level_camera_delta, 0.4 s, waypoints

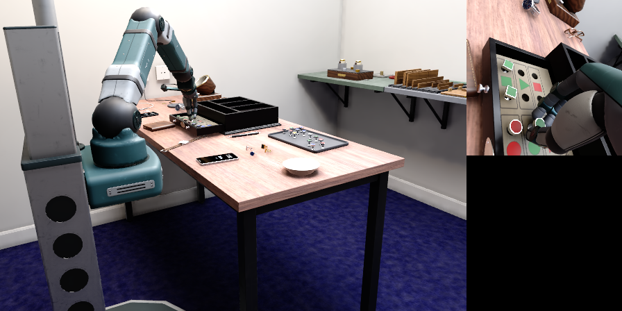R -191 368 1662, 1 100 5, 18 -5 98, 9, tips 15 35 124, 21 59 125, 5 58 125. Base. Camera 419, -1 31 95, 100 3 0

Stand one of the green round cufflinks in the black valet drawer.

R500501500500500500491t500506498i500497499m500496498 B500500500
